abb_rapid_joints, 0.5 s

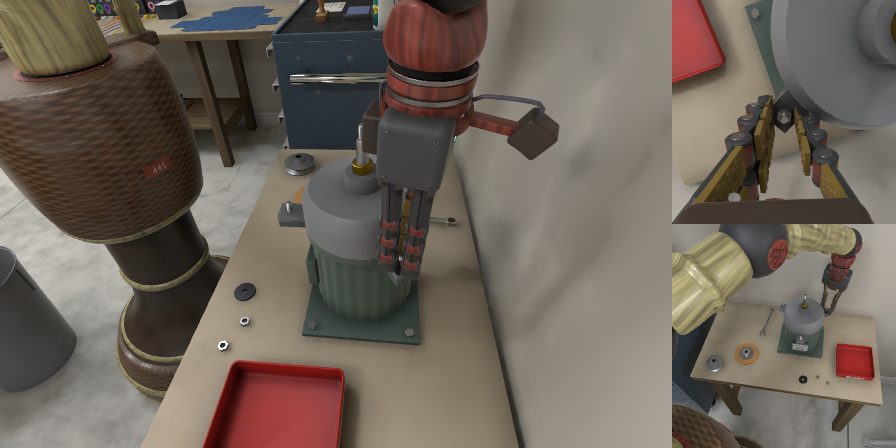R joints 5 44 30 47 3 62 163, 774 -49 901, -6 5 -100, -18 98 6, 20. Torso joints 254. Camera 881 -316 1191, -45 60 -66, 83 55 -6
MoveAbsJ [4.8,44.5,30.2,46.9,2.8,62.0,163.1], vmax, fine, tool0;
g_MoveTo 20.2;
Set_torso [254.3];

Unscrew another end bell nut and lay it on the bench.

MoveAbsJ [4.7,44.9,30.1,46.8,2.7,61.9,169.6], vmax, fine, tool0;
g_MoveTo 9.3;
